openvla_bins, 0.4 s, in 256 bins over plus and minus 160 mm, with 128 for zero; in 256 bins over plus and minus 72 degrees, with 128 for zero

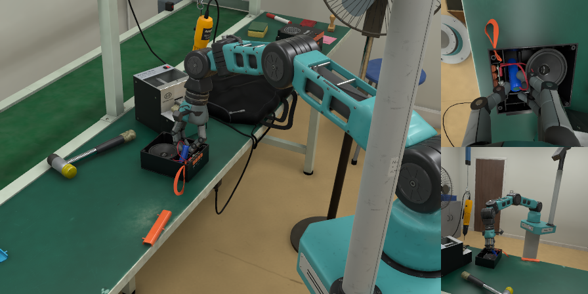R -86 -3 1597, -19 90 38, -89 -32 33, 15, tips 0 -13 122, 19 10 123, 0 17 124, -19 11 123. Camera 1657, 3 -85 -53

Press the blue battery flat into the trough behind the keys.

128 128 128 128 128 128 65 128 120 129 128 134 128 128 135 128 128 135 128
